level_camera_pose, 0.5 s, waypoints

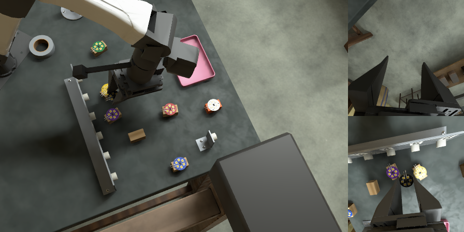R -86 868 369, -25 96 -10, -40 -1 92, 29. L 215 803 826, -5 100 1, 41 1 91, 75. Camera 1717, 6 94 35, 100 -6 0
R479717342475596490460499592029 L554701457495600501541501591075

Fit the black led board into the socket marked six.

R467719358476597490460499592019
